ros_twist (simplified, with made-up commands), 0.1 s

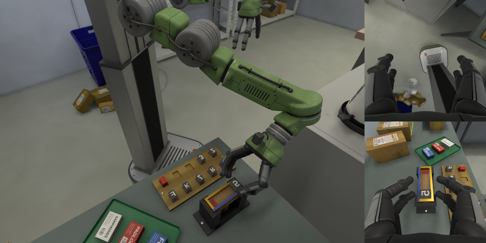R 457 -408 908, -44 -66 -61, -83 56 0, 46, tips 18 -31 147, 18 31 146, -18 30 146, -18 -31 146. L 361 140 1049, 5 -7 -100, -20 -98 6, 126, tips 18 74 147, 18 -74 147, -18 -74 147, -18 74 147. Base. Camera 464 -723 1416, -31 65 -69, 92 39 -5

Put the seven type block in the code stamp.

right_twist: {linear: {x: -0.032, y: 0.006, z: 0.070}, angular: {x: 0.00, y: 0.00, z: 0.00}}
right_gripper: {position: 0.047}
right_thumb: {thumb_x: 0.000, thumb_y: 0.000, thumb_z: 0.000}
right_index: {index_x: 0.000, index_y: 0.000, index_z: 0.000}
right_middle: {middle_x: 0.000, middle_y: 0.000, middle_z: 0.000}
right_ring: {ring_x: 0.000, ring_y: 0.000, ring_z: 0.000}
left_twist: {linear: {x: 0.000, y: 0.000, z: 0.000}, angular: {x: 0.00, y: 0.00, z: 0.00}}
left_gripper: {position: 0.126}
left_thumb: {thumb_x: 0.000, thumb_y: 0.000, thumb_z: 0.000}
left_index: {index_x: 0.000, index_y: 0.000, index_z: 0.000}
left_middle: {middle_x: 0.000, middle_y: 0.000, middle_z: 0.000}
left_ring: {ring_x: 0.000, ring_y: 0.000, ring_z: 0.000}
cmd_vel: {linear: {x: 0.000, y: 0.000}, angular: {z: 0.00}}
